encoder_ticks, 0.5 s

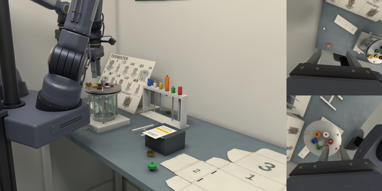R joints -29 18 -2 123 -25 51 118, 333 -107 1015, 2 -4 -100, -96 -29 -1, 35. L joints -18 23 -9 95 -18 66 10, 462 185 1072, 0 0 -100, -13 -99 0, 82. Torso joints 567. Base. Camera -710 -932 1290, 84 47 -27, 49 -87 0
1714,2256,2020,3448,1760,2628,3390,35,1849,2314,1948,3134,1843,2795,2159,82,567,0,0,2048

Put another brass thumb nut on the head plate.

1832,2109,1943,3637,1611,2525,3148,35,1849,2314,1948,3134,1842,2795,2160,82,567,0,0,2048
